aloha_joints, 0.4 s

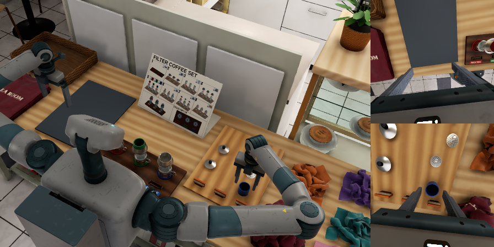R joints 88 65 -94 116 -94 85 -129, 521 -373 79, 0 0 -100, 1 -100 0, 70. L joints 107 87 -89 114 99 -106 28, 423 543 236, 0 0 -100, 0 -100 0, 128. Torso joints 645. Base. Camera -389 -498 1381, 62 29 -73, 46 -89 3
[1.874, 1.522, -1.553, 1.992, 1.720, -1.855, 0.494, 1.00, 1.529, 1.131, -1.636, 2.018, -1.633, 1.485, -2.258, 0.55, 0.645, 0.000, 0.000, 0.000]

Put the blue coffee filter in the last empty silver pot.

[1.874, 1.522, -1.553, 1.992, 1.720, -1.856, 0.494, 1.00, 1.510, 1.128, -1.643, 2.017, -1.652, 1.467, -2.255, 0.55, 0.645, 0.000, 0.000, 0.000]
